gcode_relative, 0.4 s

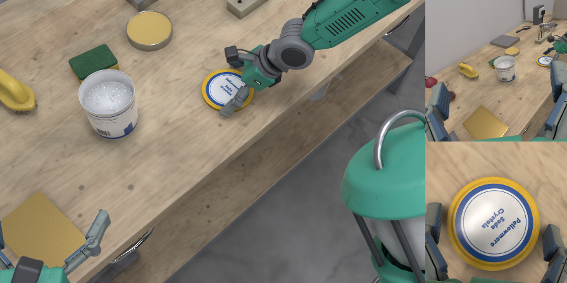R 589 -229 908, 48 35 -81, 59 -81 0, 116. L 452 237 1214, 73 -66 -17, -67 -75 0, 116. Camera 140 257 1810, 36 -35 -86, -69 -72 1

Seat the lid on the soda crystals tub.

T1 G91 G1 X0.0 Y0.1 Z0.0 A0.0 B0.0 C0.0 S93.0
T2 G91 G1 X0.0 Y0.1 Z0.0
